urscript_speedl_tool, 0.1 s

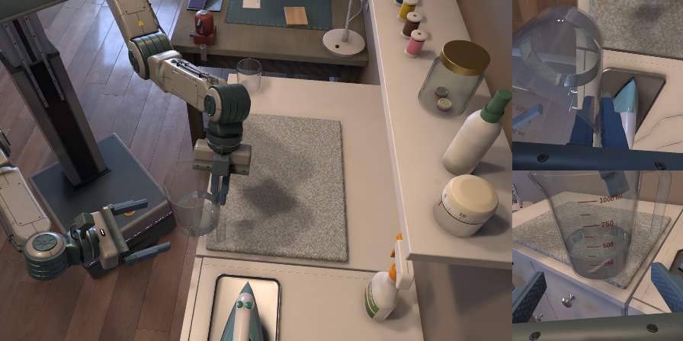R -195 792 441, 82 30 49, 52 0 -86, 110. L -55 742 481, -9 90 -42, 100 7 -7, 7. Camera 929, 3 80 60, 100 -3 0

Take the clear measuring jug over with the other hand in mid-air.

speedl(in_tool([-0.012, -0.003, 0.138, -0.04, 0.00, 0.02]), a=5) # right
rq_move(0) # right
speedl(in_tool([0.000, 0.000, 0.000, 0.00, 0.00, 0.00]), a=5) # left
rq_move(254) # left
